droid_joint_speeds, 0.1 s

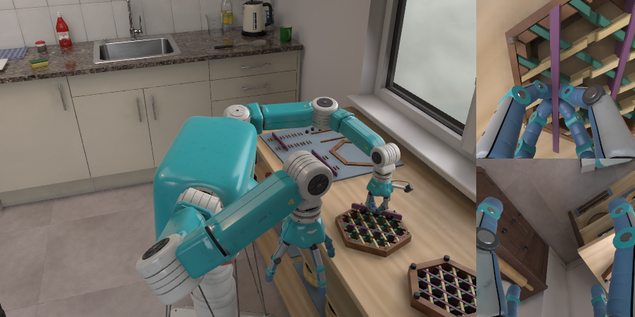R joints 167 108 -126 111 120 -115 -1, 303 -445 345, 0 0 -100, 83 56 0, 126, tips 0 -73 123, 72 0 123, 0 72 123, -72 0 123. L joints 90 39 -81 76 -86 81 -7, 555 147 56, 1 0 -100, 48 -88 1, 9, tips 0 11 123, 11 0 123, 0 -11 123, -11 0 122. Torso joints 318. Base. Camera 293 -1094 974, -14 85 -51, 99 15 -3

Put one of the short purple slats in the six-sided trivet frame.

[0.01, 0.00, 0.00, 0.01, 0.00, 0.00, 0.01, 0.00, 0.000, 0.000, 0.000, 0.000, 0.000, 0.000, 0.000, 0.000, 0.000, 0.000, 0.000, 0.000, -0.04, 0.16, -0.05, 0.41, -0.28, -0.28, 0.29, 1.00, 0.000, 0.000, 0.000, 0.000, 0.000, 0.000, 0.000, 0.000, 0.000, 0.000, 0.000, 0.000, 0.000, 0.000, 0.000, 0.00]
